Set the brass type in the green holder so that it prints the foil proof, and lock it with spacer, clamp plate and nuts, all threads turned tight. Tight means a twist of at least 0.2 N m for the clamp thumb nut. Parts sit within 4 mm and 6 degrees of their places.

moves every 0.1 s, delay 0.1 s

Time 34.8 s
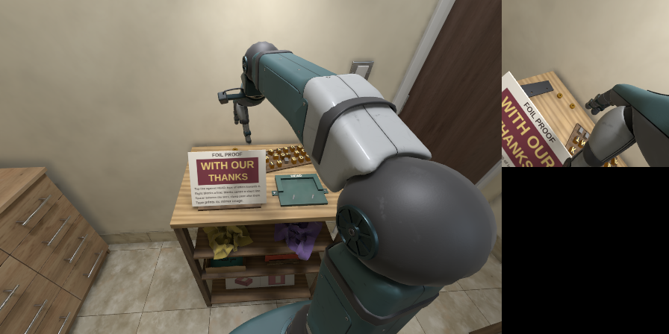C540 R496578381500600500471500596096t515488623i521606624m504606625e534536270 E483540

hold
R500498500
R500494500e500494500
R500489500e500488500
R500484500e500482500
R500480500e500480500
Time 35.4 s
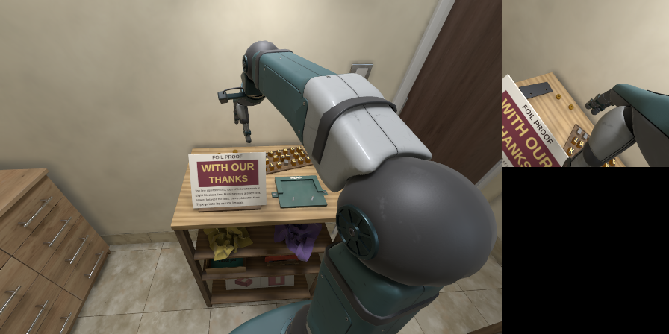C540 R496578381500600500471500596096t515488623i521606624m504606625e534536270 E483540

R500475500e500479500
R500474500e500479501
R500477500e500479500
R500479500e500479500
R500479500e500479500
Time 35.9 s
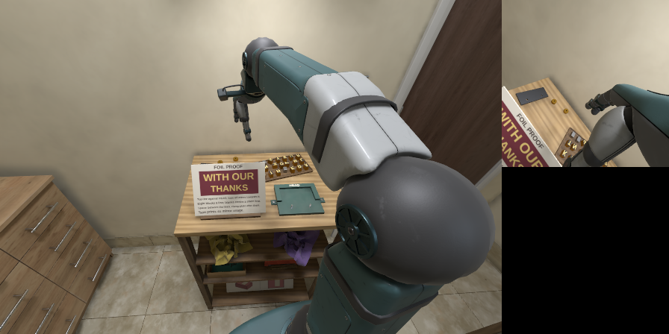C540 R496577381500600500471500596096t515488623i521606624m504606625e533537270 E483540

R500478500e500479500
R500479500e500479500
R500480500e500479500
R500479500e500479500
R500479500e500479500
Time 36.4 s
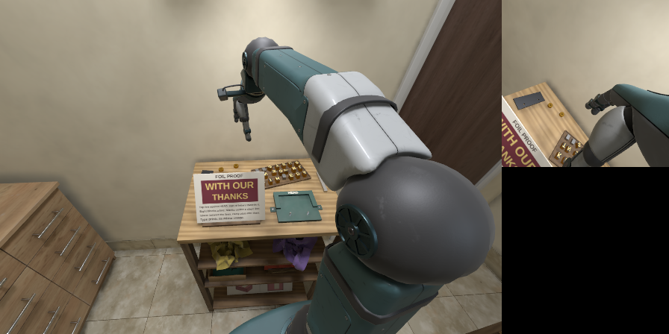C540 R496576381500600500471500596096t515488623i521606624m504606625e533537270 E483540

R500479500e500479500
R500480500e500479500
R500480500e500479500
R500479500e500479500
R500479500e500479500
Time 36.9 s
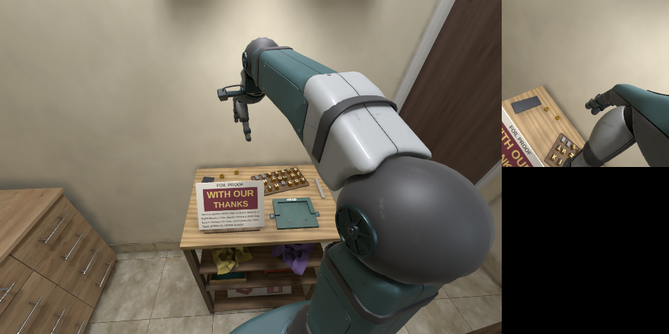C540 R496577381500600500471500596096t515488623i521606624m504606625e533537270 E483540

R500479500e500479500
R500480500e500479500
R501481500e500479500
R501485500e500479499
R500490500e500484499
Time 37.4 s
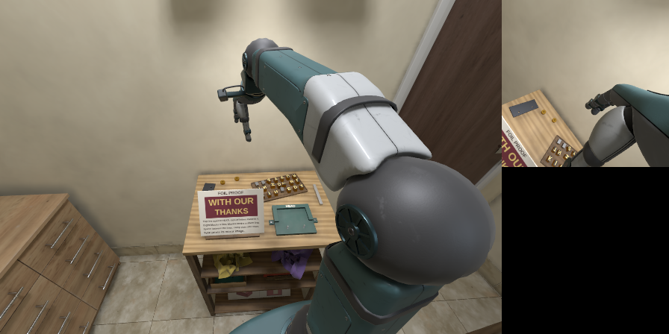C540 R496577381500600500471500596096t515488623i521606624m504606625e533537270 E483540

R500495500
hold
hold
hold
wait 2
R500497500
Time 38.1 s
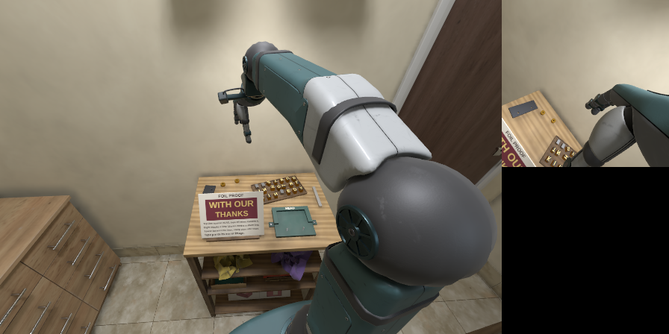C540 R496578381500600500471500596096t515488623i521606624m504606625e534536270 E483540

R500493500e500493500
R500487500e500486500
R500482500e500480500
R500478500e500479500
R500473500e500479501
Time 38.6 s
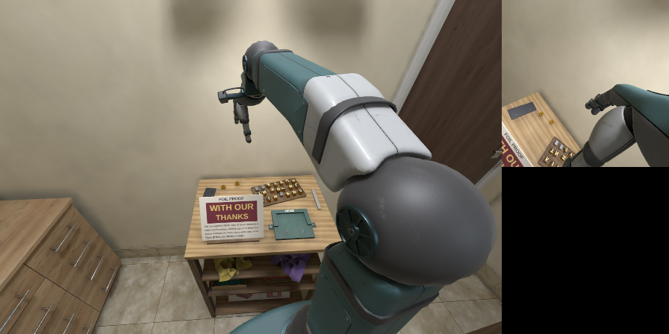C540 R496578381500600500471500596096t515488623i521606624m504606625e533537270 E483540

R500475500e500479500
R500477500e500479500
R500479500e500479500
R500480500e500479500
R500480500e500479500
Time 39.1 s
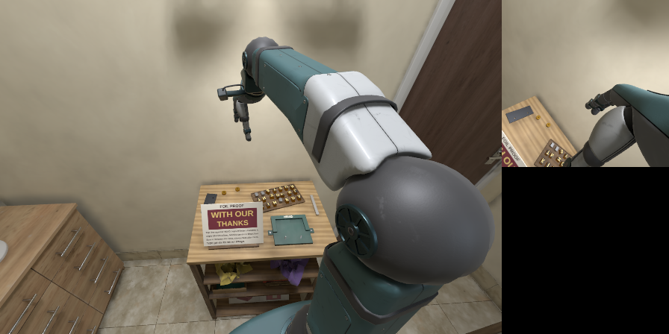C540 R496576381500600500471500596096t515488623i521606624m504606625e533537270 E483540

R500478500e500479500
R500479500e500479500
R500479500e500479500
R500479500e500479500
R500478500e500479500
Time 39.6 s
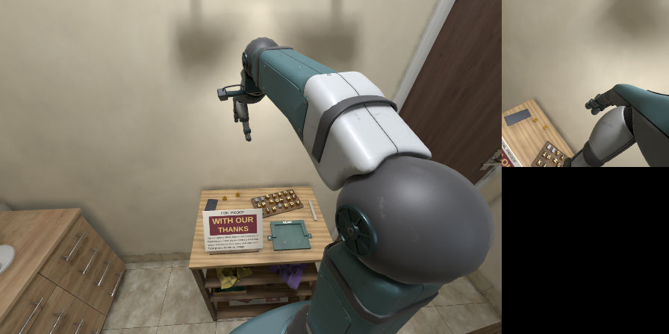C540 R496576381500600500471500596096t515488623i521606624m504606625e533537270 E483540

R500479500e500479500
R500480500e500479500
R500480500e500479500
R501479500e500479500
R501479500e500479500
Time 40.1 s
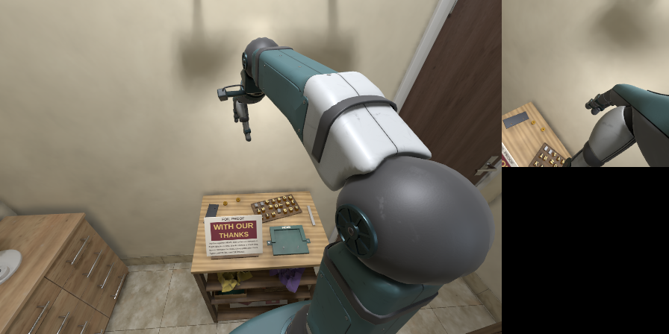C540 R496577381500600500471500596096t515488623i521606624m504606625e533537270 E483540

R500479500e500479500
R500482500e500479500
R500486500e500479499
R500492500e500486499
R500497500
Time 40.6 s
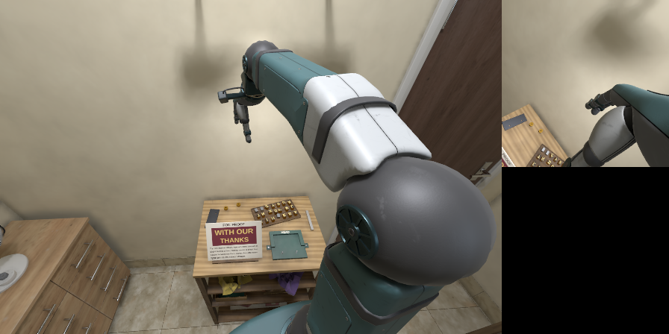C540 R496578381500600500471500596096t515488623i521606624m504606625e534537270 E483540

hold
hold
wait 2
Rm500497500
Ri498500500m500480498
Ri496500500m500453483
